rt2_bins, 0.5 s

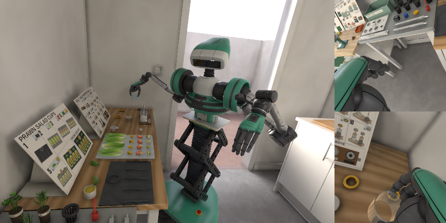R 101 -673 986, 18 10 -98, 55 -84 1, 34, tips 15 13 124, 15 78 126, 7 45 62, -10 43 56, -22 41 51. L 371 385 1064, 0 0 -100, -100 0 0, 96, tips 15 12 123, 21 -106 124, 4 -106 125, -13 -107 122, -28 -104 102. Base. Camera 1052 570 1397, -71 -62 -33, -68 73 10

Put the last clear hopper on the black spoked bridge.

0 101 194 134 128 128 158 206 128 128 128 128 128 128 128 128 128 128 128 128 128 128 128 128 128 128 128 128 128 0 128 128 128 128 128 128 128 128 128 128 128 128 128 128 128 128 128 128
